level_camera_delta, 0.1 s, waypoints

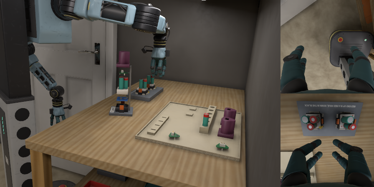R 102 242 1237, 2 100 2, 35 -3 94, 27, tips 19 -22 131, 19 22 131, -19 21 131, -19 -21 131. L -475 636 1429, 0 100 0, 64 0 -77, 112, tips 19 66 131, 19 -66 131, -19 -66 131, -19 66 131. Base. Camera 1224, 1 27 96, 100 -5 0

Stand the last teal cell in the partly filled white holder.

R520500448499500501499t500500500i500500500m500500500r500501500 L500500500500500500500r500500500 B500500500
